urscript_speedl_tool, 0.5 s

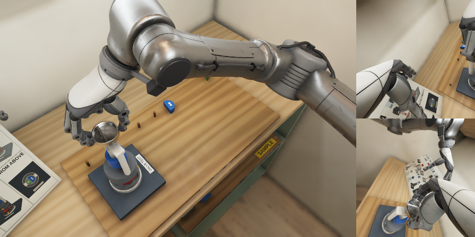R -154 414 275, 1 100 0, -95 1 -32, 50, tips 13 17 134, 26 83 135, 7 84 135, -11 44 69. L -363 400 246, 0 100 0, 19 0 -98, 104, tips 9 10 133, 25 -112 135, 6 -113 135, -11 -113 131. Base. Camera 1491, -2 80 59, 100 2 0

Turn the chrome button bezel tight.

speedl(in_tool([0.000, 0.002, 0.001, -0.01, 0.01, 1.30]), a=5) # right
rq_move(139) # right
set_thumb([0.002, 0.002, 0.000]) # right
set_index([0.000, 0.000, 0.000]) # right
set_middle([0.000, 0.000, 0.000]) # right
set_ring([0.000, 0.000, 0.000]) # right
speedl(in_tool([0.000, 0.000, 0.000, 0.00, 0.00, 0.00]), a=5) # left
rq_move(0) # left
set_thumb([0.000, 0.000, 0.000]) # left
set_index([0.000, 0.000, 0.000]) # left
set_middle([0.000, 0.000, 0.000]) # left
set_ring([0.000, 0.000, 0.000]) # left
set_base([0.000, 0.000, 0.000])
